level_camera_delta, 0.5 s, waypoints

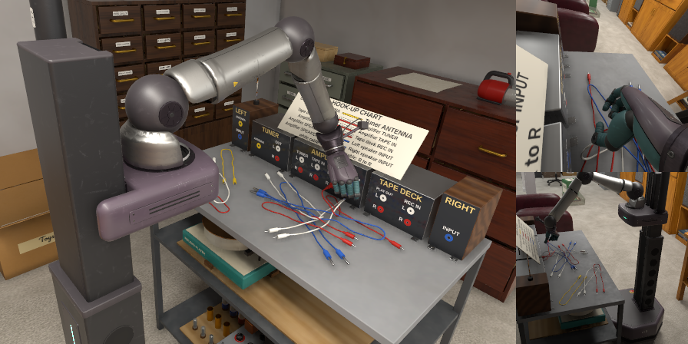R 323 616 1077, 33 94 13, 15 9 -99, 13, tips 18 27 106, 17 67 107, 7 44 75, -10 40 66, -22 39 59. Base. Camera 697, 3 46 89, 100 -6 0

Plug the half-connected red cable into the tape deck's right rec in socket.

R575523386510580490501t500499500i500500500m500500500r500500500l500500500 B500500500
